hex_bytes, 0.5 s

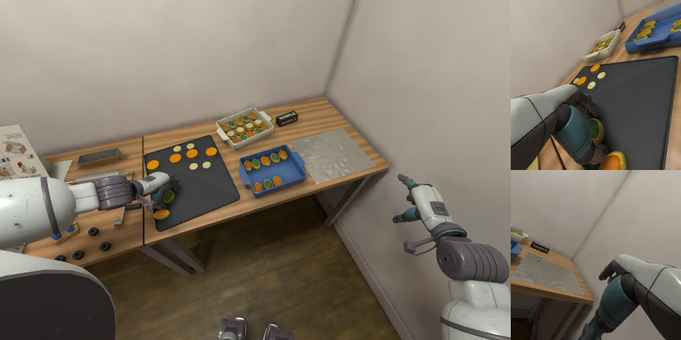R 480 583 316, 9 83 55, 14 -56 82, 86, tips 21 -14 152, 22 130 153, 9 54 93. L -345 694 383, 0 100 0, -21 0 -98, 61, tips 21 -17 153, 34 -99 154, 9 -99 154. Base. Head 9 53. Camera 1518, 0 80 60, 100 0 0

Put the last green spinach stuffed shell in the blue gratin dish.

8008008008008008004768008008008008008008008008008008008008008008009C680079380080086B800800864801800800800800800
